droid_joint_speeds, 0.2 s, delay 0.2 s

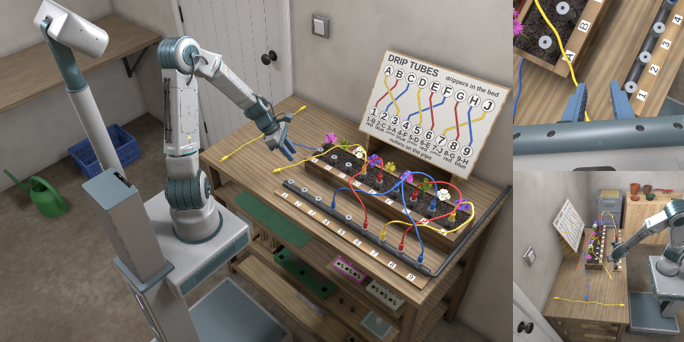R joints -45 23 -38 131 -40 24 -74, 480 -25 136, 27 -44 -85, -86 -50 -1, 30. Torso joints 574. Base. Camera -358 -851 1149, 46 57 -68, 72 -69 -9

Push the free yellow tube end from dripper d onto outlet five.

[0.64, 0.13, 0.69, -0.17, 1.05, 0.22, -1.04, 0.72, 0.000, 0.000, 0.000, 0.00]
